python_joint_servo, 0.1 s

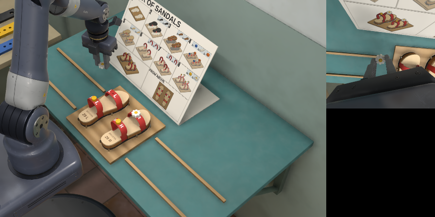R joints -25 33 97 0 50 2, 434 175 95, 0 1 -100, 38 -93 -1, 27. Torso joints 481. Base. Camera -179 -852 1176, 44 50 -75, 76 -66 0
arm.servo_j([-0.434, 0.576, 1.694, 0.008, 0.864, 0.042])
arm.gripper.move(0.027)
torso.move(0.481)
base.move(0.000, 0.000, 0.000)

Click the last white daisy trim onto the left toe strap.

arm.servo_j([-0.316, 0.490, 1.824, 0.003, 0.829, -0.075])
arm.gripper.move(0.017)
